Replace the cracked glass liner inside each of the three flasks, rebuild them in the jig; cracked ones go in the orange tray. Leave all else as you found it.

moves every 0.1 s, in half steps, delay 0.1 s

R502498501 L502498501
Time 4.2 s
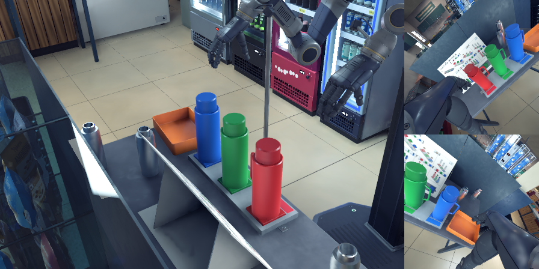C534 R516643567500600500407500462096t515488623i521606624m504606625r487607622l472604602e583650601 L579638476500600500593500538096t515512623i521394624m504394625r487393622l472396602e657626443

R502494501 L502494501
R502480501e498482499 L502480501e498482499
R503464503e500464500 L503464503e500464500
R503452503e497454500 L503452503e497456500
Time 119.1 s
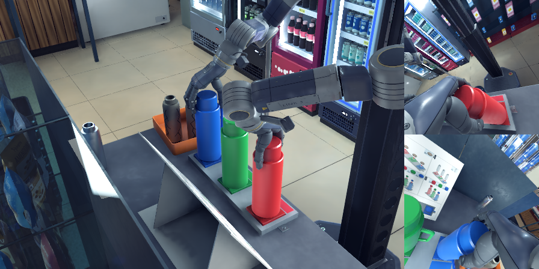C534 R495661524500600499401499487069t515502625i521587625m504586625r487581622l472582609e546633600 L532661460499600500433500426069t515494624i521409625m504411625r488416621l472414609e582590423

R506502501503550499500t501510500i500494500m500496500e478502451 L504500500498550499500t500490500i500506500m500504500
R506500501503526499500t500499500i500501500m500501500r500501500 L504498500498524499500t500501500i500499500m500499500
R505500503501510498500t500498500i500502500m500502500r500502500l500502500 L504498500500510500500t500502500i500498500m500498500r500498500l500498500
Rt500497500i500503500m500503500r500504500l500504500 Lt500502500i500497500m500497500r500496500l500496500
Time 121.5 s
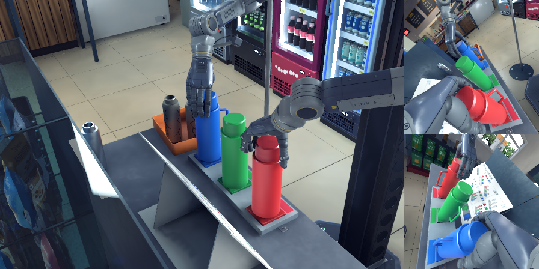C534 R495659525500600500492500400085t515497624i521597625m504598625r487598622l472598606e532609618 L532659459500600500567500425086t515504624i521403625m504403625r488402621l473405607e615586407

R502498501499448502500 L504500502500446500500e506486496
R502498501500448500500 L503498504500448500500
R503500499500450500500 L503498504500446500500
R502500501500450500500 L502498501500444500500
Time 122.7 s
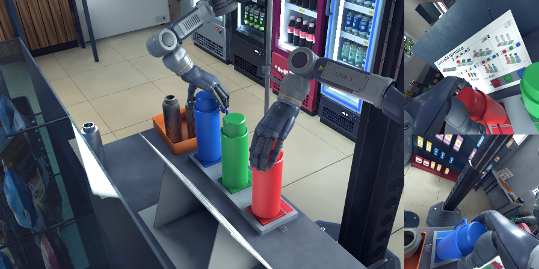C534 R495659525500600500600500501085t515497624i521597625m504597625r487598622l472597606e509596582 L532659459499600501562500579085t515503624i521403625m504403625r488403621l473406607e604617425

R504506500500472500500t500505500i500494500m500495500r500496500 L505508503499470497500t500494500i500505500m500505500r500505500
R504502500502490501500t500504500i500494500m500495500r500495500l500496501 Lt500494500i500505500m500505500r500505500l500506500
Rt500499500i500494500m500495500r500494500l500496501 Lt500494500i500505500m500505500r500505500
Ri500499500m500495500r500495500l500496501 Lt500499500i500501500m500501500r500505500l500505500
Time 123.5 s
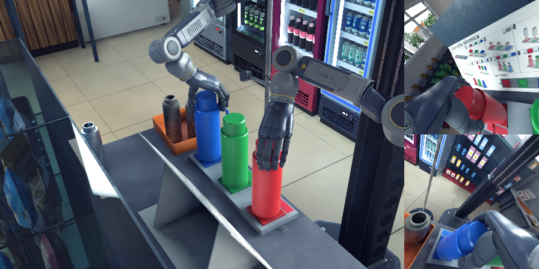C534 R495661525500600500596500528073t516499624i521589625m504586625r488586621l472584609e509595576 L533660460500600500538500592070t515495624i521410625m504410625r488414621l473414609e599621431

R502500501500508500500t500523500i500488500m500496499r500497500e499496502 L500500500500552500500t501474497i500516499m501509499r500501500l500501500
R503500499500528500500t501527499i500486500m500493499e503502517 L501500498500576500500
R503500499500552500500 L503500499500592500500i499516500e571448435
R502500501498580499500i499485499m500491499r500499500l500499500 L502500501501598503500
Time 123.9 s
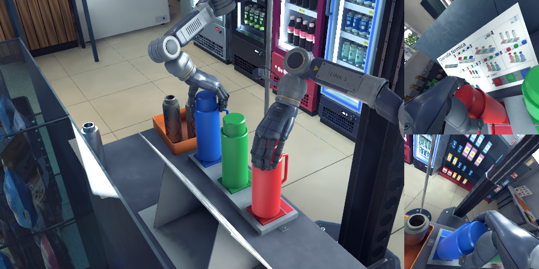C534 R495661525500600500598500518069t514503625i522587625m504587625r488582621l472584609e509595578 L532661460501600500569500572069t515493624i521410625m504410625r488415621l473414609e606616423

R501502503499598502500t503525499e526530582 L501500503501598503500e560422443
R501502503499604502500 L503502504500598500500
R501500503498598499500e543532584 L502502501500592500500
R501500503498578499500 L502500501502572501500
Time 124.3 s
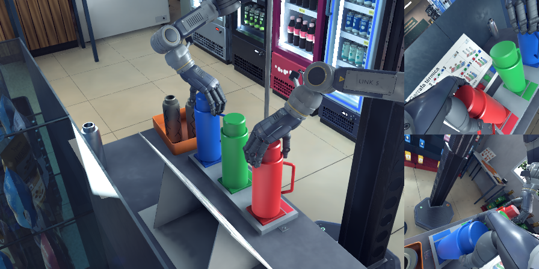C534 R495661524499600500587501451069t515503625i521587625m504586625r488581622l472583609e514601595 L533661460501600499600499505069t515493624i521410625m504410625r488415621l473414609e619599410

R502500501500558500500 L501502503502556501500
R504500502500552500500 L501502503502550501500
R503500504500550500500e530512538 L502500501500546500500
R503500504500550500500 L499500502500546500500e480490503
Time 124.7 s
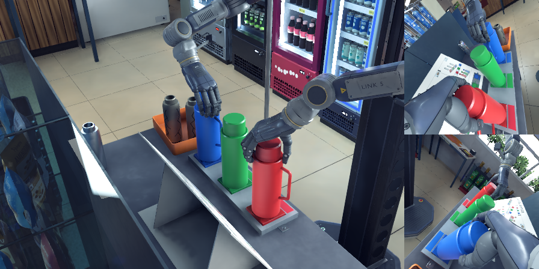C534 R495661524500600500552500415069t515503625i521587625m503586625r488581622l472583609e523606607 L533661459500600500591500458069t515493624i521410625m504410625r488415621l473414609e615579406

R501500503500550500500 L499500502500548500500e507550504
R504502502500550500500 L503500504500548500500e516584508
R504502502500552500500 L503500504500550500500e508588515
R503502504502564501500e545536518 L503500504500564500500
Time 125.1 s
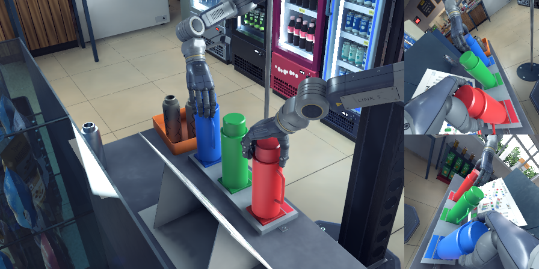C534 R495661524500600500516500401069t515503625i521587625m503586625r488581622l472583609e529609615 L532661459500600500571500430069t515493624i521410625m504410625r488415621l473414609e615585407

R503504504502580501500 L503502504500578500500
R503504504500590500500 L503502504500584500500
R503504504500592500500e548556484 L501502503500586500500
R503504504500594500500t504525499 L501502503500590500500
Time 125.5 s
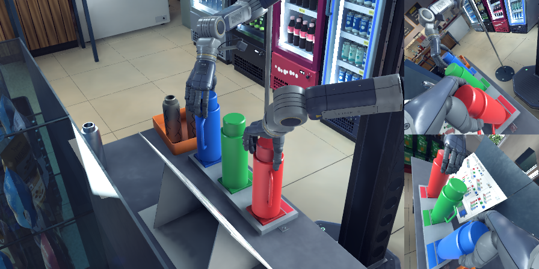C534 R495661524500600500460500408069t515503625i521587625m503587625r488581622l472583609e539616618 L533661459500600500524500403069t515493624i521410625m504410625r488415621l473414609e607594411

R501504503501600498500 L504502502499594502500
R502504501501604498500 L504502502500598500500e409484546
R504504502503606499500 L502502501500600500500e404468552
R505504503503600499500 L502502501498594499500
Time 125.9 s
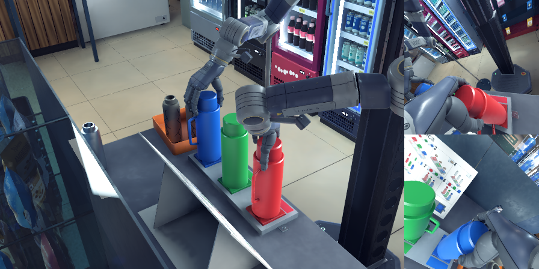C534 R495661524500600499408500460069t516503625i521587625m503586625r488581622l472583609e549632606 L532661460500600500455500410069t515493624i521410625m504410625r488415621l473414609e589593419

R506502501502584501500e476516423 L504502500498580499500e438480547
R506502501503560499500t501515500i499491500m501495500 L504500500498560499500t500485499i500509500m500505500
R506502501503534499500t500503500i500498500m500499500 L504500500498536499500t500497500i500502500m500501500
R506502501503516499500t500499500i500501500m500501500r500501500l500501500 L504500500500516500500t500501500i500499500m500499500r500499500l500499500
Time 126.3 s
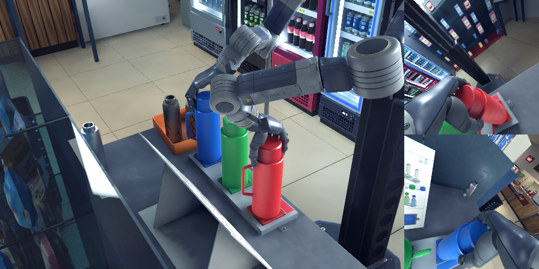C534 R495661525500600499402500521069t517503625i521587625m504587625r488581622l472583609e546637590 L532661460500600500413500451069t515494624i521410625m504410625r488415621l473414609e576587428

Rt500497500i500502500m500502500r500503500l500503500 Lt500502500i500497500m500497500r500497500l500497500
Rt500496500i500503500m500503500r500505500l500505500 Lt500502500i500496500m500496500r500495500l501498500
Rt500494500i500508500m500508500r500509500l500509499 Lt500507500i500494500m500493500r500491500l501496499
Rt499496500i499508500m500510500r500514500l500512496 Lt500509500i500495500r500489500l500491497
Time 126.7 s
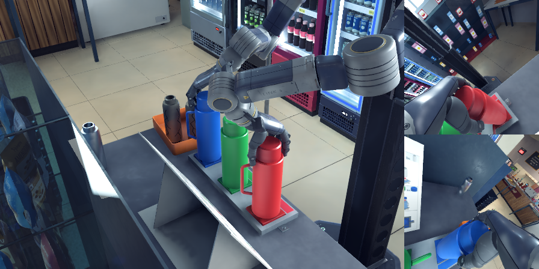C534 R495661525500600500404500528075t516500625i522591625m504589625r488584622l472586609e545637588 L532661460500600500410500457075t515497624i521407625m504407625r488413621l473411609e575587429

Rt499499500i499506500m500507500 Lt500507500i500497500m500497500r500492500
Ri500501500m500502500 Lt500502500l499494498
Ri500499500 Lt500499500
R502496501499494502500 L502498501500496500500t500498500
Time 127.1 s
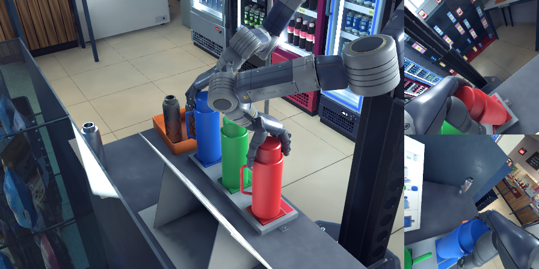C534 R495662525500600500404500528087t516496625i521599625m504598626r487597622l473595607e545637587 L533661460500600500410500457089t515506624i521402625m503402625r488403622l473403606e575587429

R502492501499480502500 L502492501500480500500
R502490501500458500500 L503488499500456500500
R502494501501430498500e516490562 L504494500500428500500e544508462
R504498502500408500500 L504498500500406500500
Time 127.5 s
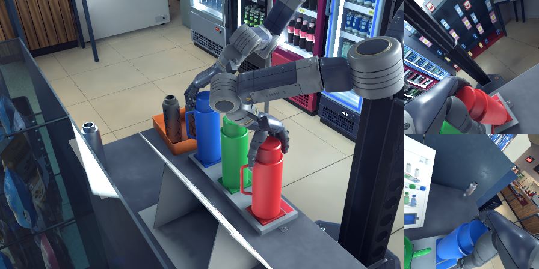C534 R495660524500600500401500512085t516497625i521598625m504598626r487597622l473595607e547637591 L532660460500600500418500443087t515504624i521402625m503402625r488402622l472403606e578588426

R504498502500402500500e503464587 L503498499500396500500e583516448
R504498502500400500500 L502498501500396500500
R502498501500400500500 L502500501500396500500e596512457
R502500501498402499500 L502500501499396502500
